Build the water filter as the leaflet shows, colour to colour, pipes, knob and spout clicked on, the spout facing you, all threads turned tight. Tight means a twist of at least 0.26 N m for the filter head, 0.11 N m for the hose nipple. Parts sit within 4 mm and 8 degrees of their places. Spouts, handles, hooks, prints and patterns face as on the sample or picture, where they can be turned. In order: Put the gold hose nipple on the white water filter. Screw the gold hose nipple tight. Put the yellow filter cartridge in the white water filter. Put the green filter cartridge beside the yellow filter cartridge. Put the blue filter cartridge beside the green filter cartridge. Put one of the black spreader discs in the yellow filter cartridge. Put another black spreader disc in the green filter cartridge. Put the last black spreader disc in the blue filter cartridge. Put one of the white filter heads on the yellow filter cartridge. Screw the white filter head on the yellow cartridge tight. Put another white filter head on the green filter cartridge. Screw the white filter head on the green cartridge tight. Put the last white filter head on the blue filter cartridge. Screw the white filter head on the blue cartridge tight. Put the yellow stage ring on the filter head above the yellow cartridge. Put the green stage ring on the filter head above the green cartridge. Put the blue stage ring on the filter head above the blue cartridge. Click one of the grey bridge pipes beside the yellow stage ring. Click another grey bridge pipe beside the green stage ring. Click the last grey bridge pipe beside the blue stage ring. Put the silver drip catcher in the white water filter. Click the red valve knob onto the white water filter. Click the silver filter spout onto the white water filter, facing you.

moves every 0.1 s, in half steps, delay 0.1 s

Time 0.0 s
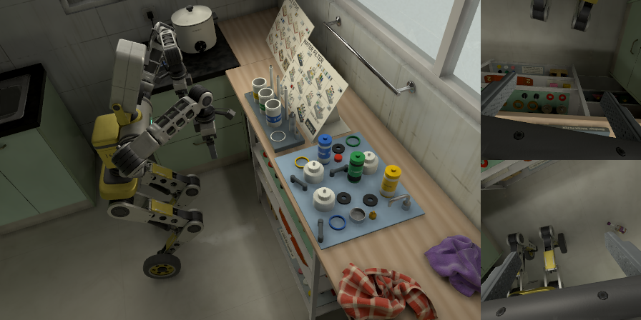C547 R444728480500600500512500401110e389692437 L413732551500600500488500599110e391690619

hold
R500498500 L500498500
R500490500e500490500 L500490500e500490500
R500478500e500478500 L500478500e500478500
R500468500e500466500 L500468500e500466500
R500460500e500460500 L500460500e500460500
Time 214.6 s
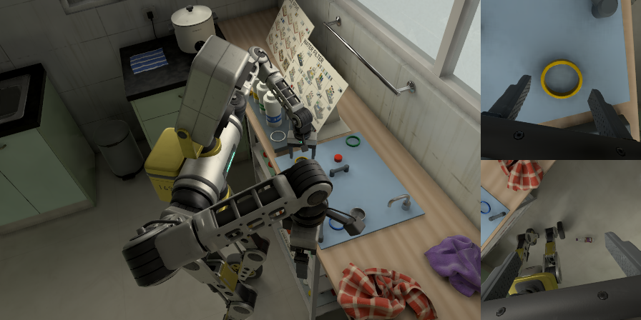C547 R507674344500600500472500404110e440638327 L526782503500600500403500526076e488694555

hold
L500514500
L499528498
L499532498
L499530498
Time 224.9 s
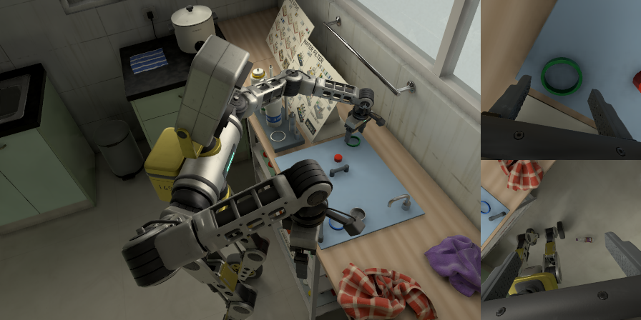C547 R507674344500600500472500404110e440638327 L583783527493599510420500440076e518710533

L500536500
L500520500
hold
hold
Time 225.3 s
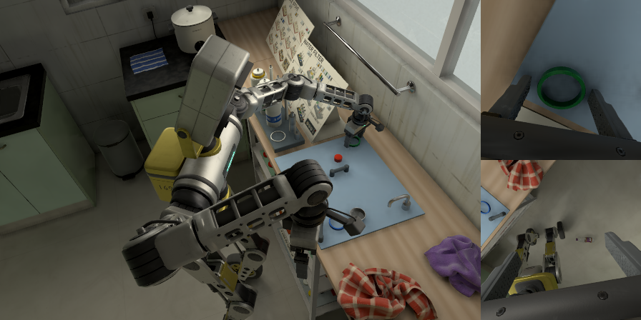C547 R507674344500600500472500404110e440638327 L583788527493599510420500440076e519712532

L500500500500500500477
hold
hold
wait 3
L500488500
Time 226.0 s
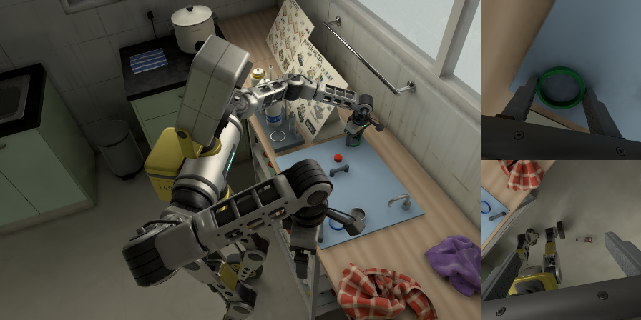C547 R507674344500600500472500404110e440638327 L583788527493599510420500440059e519712532

L500472500
L500448500
L500428500
L496412498
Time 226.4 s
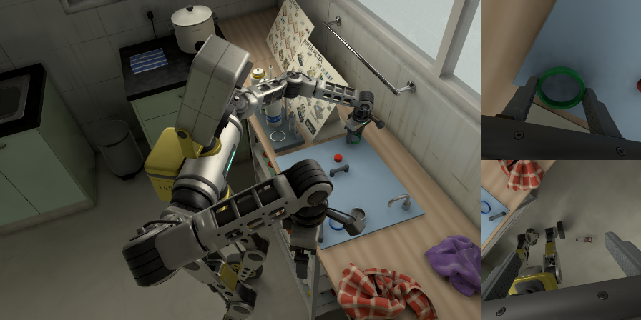C547 R507674344500600500472500404110e440638327 L583782527493599510420500440059e518709534

L487406494
L470416487498504501500
L450432478498508501500
L429452469498510501500
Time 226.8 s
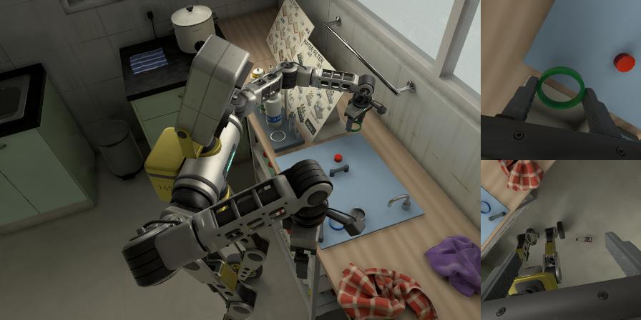C547 R507674344500600500472500404110e440638327 L580763525493599510419500441059e514703539

L412464467498512501500
L402470478499516503500
L401468492498520501500
L407464514498522501500
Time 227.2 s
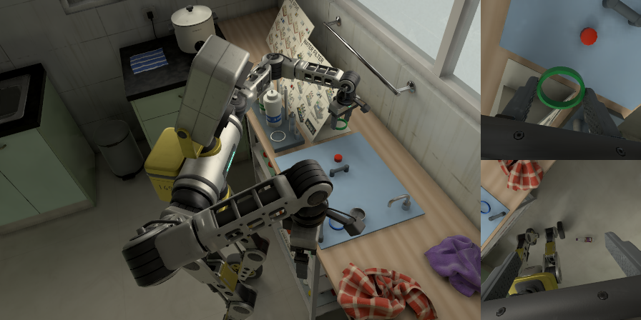C547 R507674344500600500472500404110e440638327 L559753519495599510413500451059e498696551

L412462536498522501500
L423462558499524503500
L433462573499524503500
L442462584500524500500e406474513
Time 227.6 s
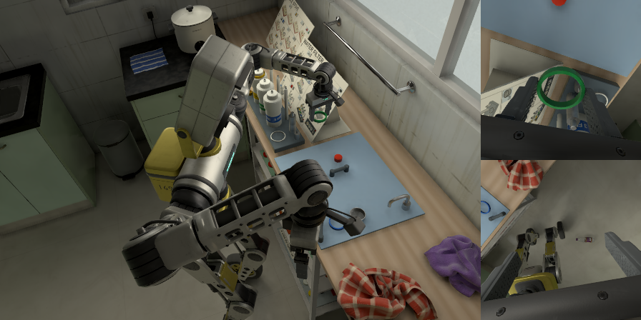C547 R507674344500600500472500404110e440638327 L541745529496599511406500467059e478687557

L448462590500522500500
L449462592500522500500
L450464593500524500500
L446472591500524500500
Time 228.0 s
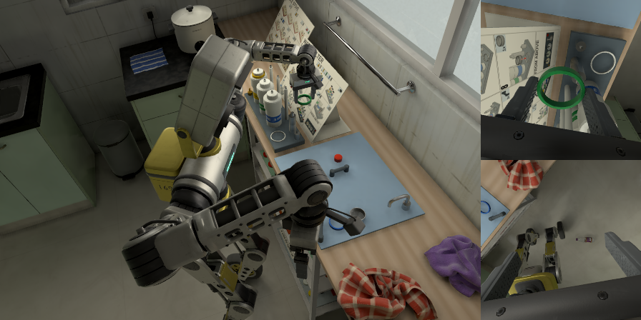C547 R507674344500600500472500404110e440638327 L530736548499599511401500483059e458683558

L442480588501524502500e429492488
L436488585503526501500e434498485
L428494583503526501500e429500481
L422498577503526501500e432498477
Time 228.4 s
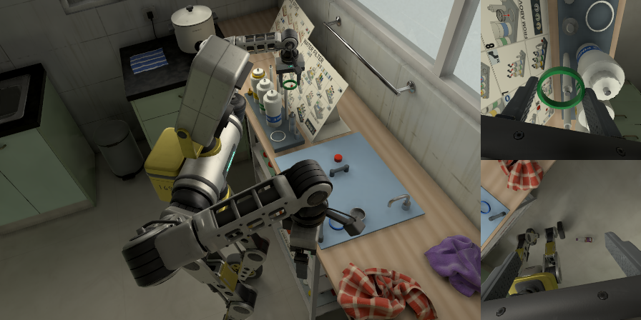C547 R507674344500600500472500404110e440638327 L517732567500599511400500502059e443682554

L421502571501526502500e435502475
L426504561500524500500e445504476
L438504549502520499500e456506479
L456504532503514501500e470502485
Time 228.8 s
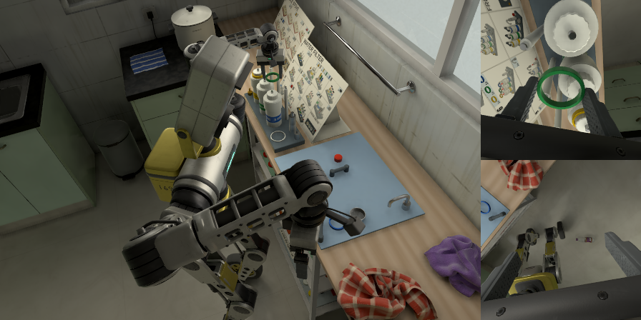C547 R507674344500600500472500404110e440638327 L500733581503599511402501520059e431682549

L473504518501508502500e483502491
L488502507501504502500
hold
hold
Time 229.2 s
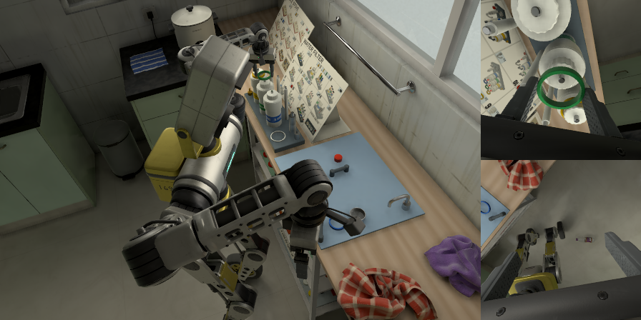C547 R507674344500600500472500404110e440638327 L495734585503599512403500526059e428683548

hold
hold
L502500499
L503500501
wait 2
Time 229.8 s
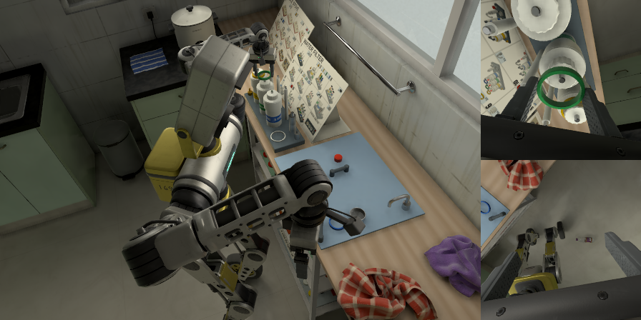C547 R507674344500600500472500404110e440638327 L496733585503599512403500526059e429683548

hold
L499510498
L497520499
L498528501
L500532500
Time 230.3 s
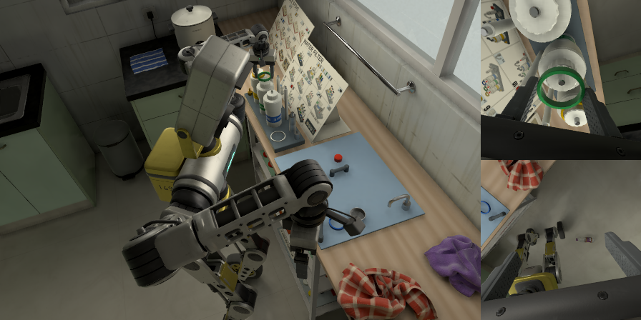C547 R507674344500600500472500404110e440638327 L495736585503599512403500525059e429683548

L500536500
L500538500
L500530500e498516501
L500520500
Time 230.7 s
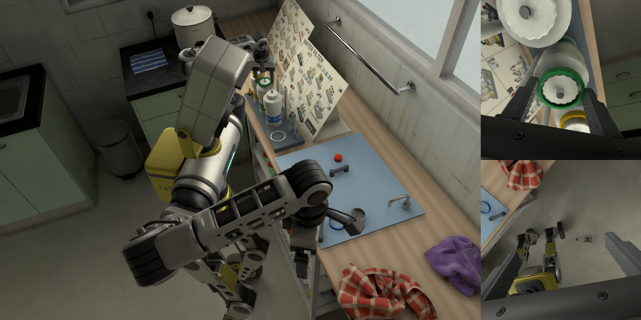C547 R507674344500600500472500404110e440638327 L495743585503599512403500526059e428685549

hold
L500502500
hold
hold
L500502500500500500513
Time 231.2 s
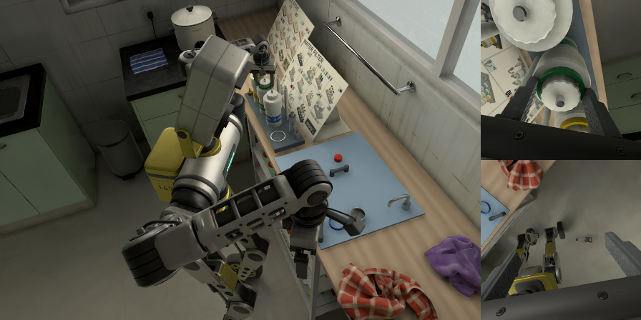C547 R507674344500600500472500404110e440638327 L495746585503599512403500526059e428686549

hold
hold
hold
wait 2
L500488500
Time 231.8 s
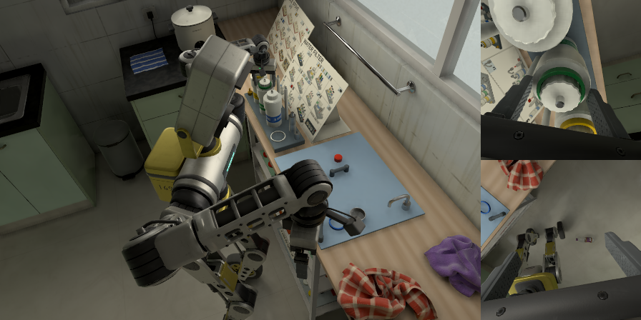C547 R507674344500600500472500404110e440638327 L495746585503599512403500526072e428686549

L502474499
L507460492500498500500
L513452483497494499500
L528454465497490499500
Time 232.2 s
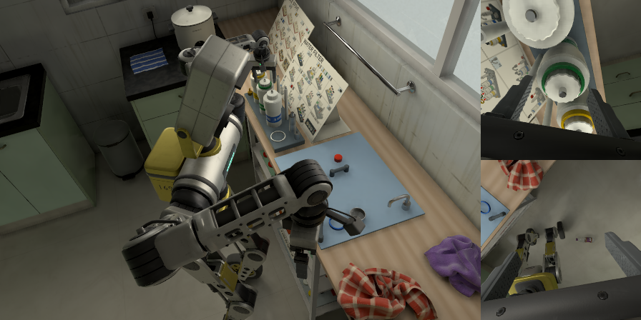C547 R507674344500600500472500404110e440638327 L497738583503599511403500524072e429684549

L544464447499484498500
L557480430497480499500e532496516
L562492419496476498500e541504520
L565502412496476498500
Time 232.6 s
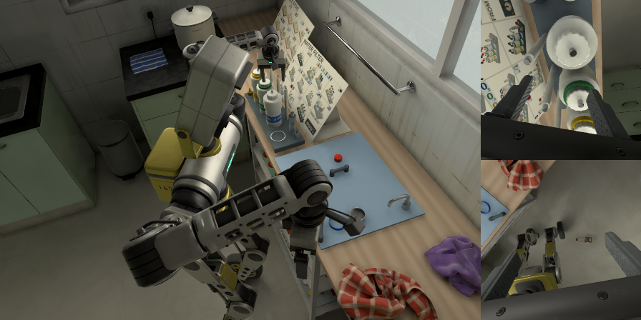C547 R507674344500600500472500404110e440638327 L508733569503599510400502509072e436682552

L561506410496476498500
L558514409496476498500
L556520408496476498500
L553526407496476498500
